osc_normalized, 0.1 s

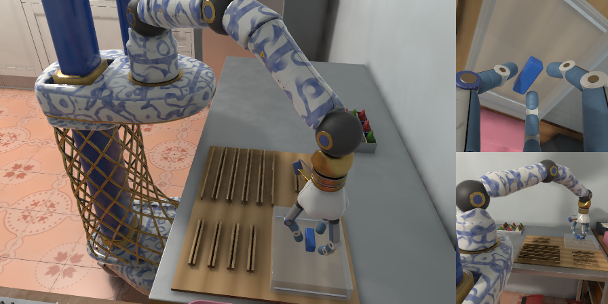R 501 -449 65, 0 -1 -100, 100 -1 0, 41, tips 0 -29 147, 25 15 147, -25 14 147. Base. Camera 370 -941 629, -8 80 -60, 99 11 2

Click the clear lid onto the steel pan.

[0.000, 0.001, -0.003, 0.000, 0.000, 0.000, 0.60, 0.000, 0.037, 0.000, -0.031, -0.019, 0.000, 0.031, -0.013, 0.000, 0.000, 0.000, 0.000]
